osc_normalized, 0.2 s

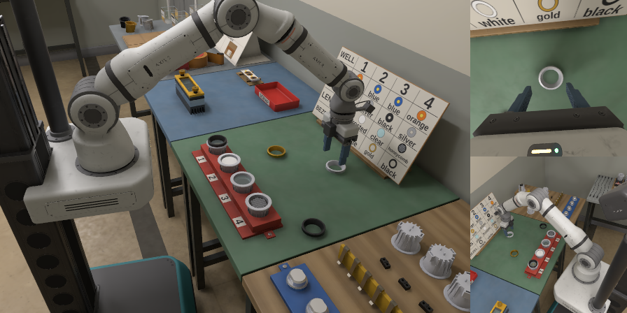R 712 -29 57, 0 0 -100, 19 -98 0, 70. Base. Camera 208 -900 727, 18 80 -58, 98 -22 1

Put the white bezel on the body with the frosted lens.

[0.047, -0.020, -0.053, 0.000, 0.000, 0.000, -0.27, 0.000, 0.000, 0.000]
